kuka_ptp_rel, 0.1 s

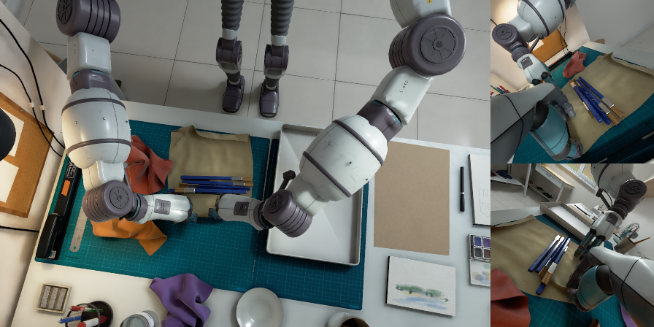R joints 65 22 -49 54 84 -75 -81, 786 -121 23, 1 1 -100, -8 100 0, 0, tips 22 50 151, 29 69 154, 6 69 153. L joints 80 26 -88 61 112 -52 -71, 764 39 25, 0 -2 -100, 0 100 -2, 52, tips 20 -19 154, 30 -92 155, 6 -92 154. Torso joints 529. Base. Camera 924 78 1038, -29 -3 -96, -14 99 1

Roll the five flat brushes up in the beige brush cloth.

R: PTP_REL {A1 -0.01, A2 0.01, A3 -0.01, A4 0.06, A5 -0.02, A6 0.01, A7 0.05}
L: PTP_REL {A1 0.01, A2 0.00, A3 -0.08, A4 0.11, A5 -0.25, A6 0.12, A7 0.19}
L: GRIP(46.3)
L: SET_thumb({thumb_x 0.4, thumb_y -3.0, thumb_z -0.5})
L: SET_index({index_x 0.0, index_y 2.0, index_z -0.5})
